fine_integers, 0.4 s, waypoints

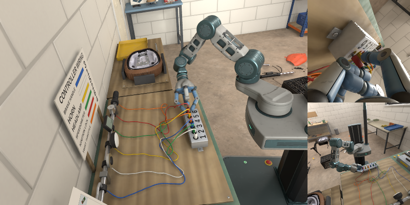R 459 -16 69, -16 85 -51, -9 50 86, 0, tips 0 19 132, 20 0 158, 0 -19 97, -20 0 158. Base. Camera 439 866 790, 17 -78 -60, -98 -12 -12
45915,-1634,6949,2395,-26434,-15042,0,0,1905,13202,1959,0,15775,0,-1920,9664,-2012,0,15782,0,0,0

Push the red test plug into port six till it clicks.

45936,-1532,8641,2408,-26580,-14815,0,0,2510,12636,1976,0,15771,0,-2340,9690,-2016,0,15777,-2,1,-2
